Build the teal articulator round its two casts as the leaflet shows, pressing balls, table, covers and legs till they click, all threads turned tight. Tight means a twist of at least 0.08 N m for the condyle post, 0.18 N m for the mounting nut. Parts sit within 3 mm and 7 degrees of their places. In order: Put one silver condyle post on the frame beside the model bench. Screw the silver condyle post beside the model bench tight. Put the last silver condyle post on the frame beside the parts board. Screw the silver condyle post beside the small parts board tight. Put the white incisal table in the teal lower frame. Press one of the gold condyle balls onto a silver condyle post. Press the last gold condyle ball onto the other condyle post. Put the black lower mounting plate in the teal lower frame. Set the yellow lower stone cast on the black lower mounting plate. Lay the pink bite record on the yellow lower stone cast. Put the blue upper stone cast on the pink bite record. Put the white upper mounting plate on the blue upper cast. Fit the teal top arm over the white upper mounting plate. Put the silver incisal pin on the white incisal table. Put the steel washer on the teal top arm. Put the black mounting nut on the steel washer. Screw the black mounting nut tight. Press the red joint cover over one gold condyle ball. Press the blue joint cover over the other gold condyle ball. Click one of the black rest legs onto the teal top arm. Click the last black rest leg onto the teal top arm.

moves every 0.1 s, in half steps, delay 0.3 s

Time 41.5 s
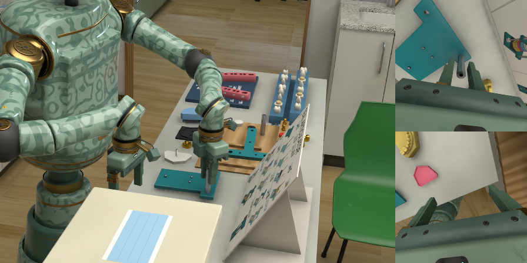C526 R465719601499600501461500408110e403665565 L517732646500600500553500415028e509673718

hold
hold
hold
L499500502500524500500
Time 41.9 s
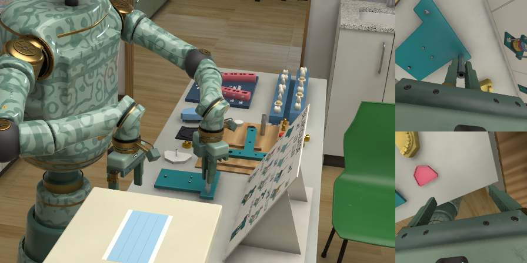C526 R465719601499600501461500408110e403665565 L517732646500600500553500415015e509673718

L499502502500570500500
L499504502500600500500
L499504502500612500500
L499504502500612500500
L499504502500612500500
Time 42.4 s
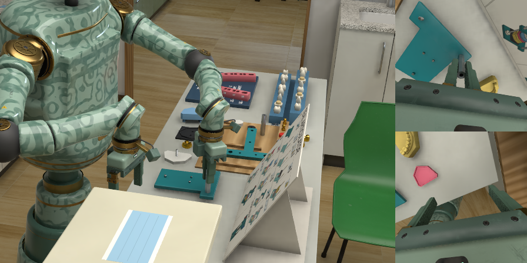C526 R465719601499600501461500408110e403665565 L517732646500600500521500402015e509675718

L499504502500612500500
L499504502500614500500
L499504502500612500500
L499506502500612500500
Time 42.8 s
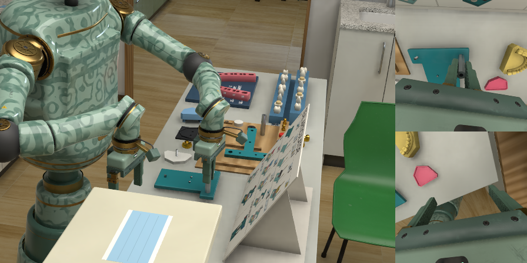C526 R465719601499600501461500408110e403665565 L517732646500600500441500419015e508677718

L499506502500612500500
L499506502500614500500
L499506502500612500500
L499506502500612500500
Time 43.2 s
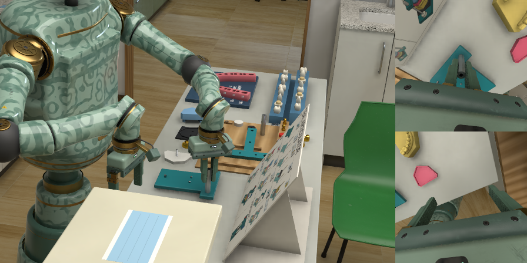C526 R465719601499600501461500408110e403665565 L517732646500600500402500480015e507678718

L499506502500614500500
L499506502500612500500
L499506502500612500500
L499506502500614500500
